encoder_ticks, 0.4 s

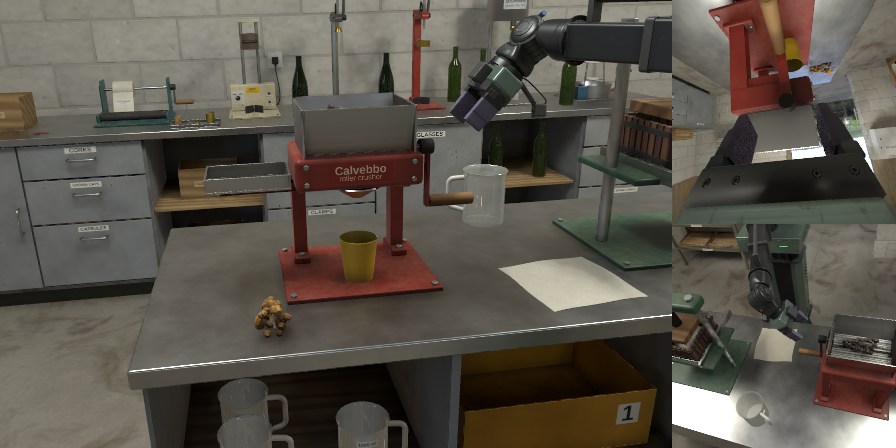R joints -20 131 131 39 -77 -74, 671 348 314, 0 66 -75, -100 0 0, 74. Torso joints 843. Base. Camera -434 770 515, 93 -14 -34, -15 -99 -3
1818,131,131,2494,1175,1203,74,843,0,0,2048

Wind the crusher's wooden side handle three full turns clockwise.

1819,131,131,2499,1175,1201,74,795,0,0,2048
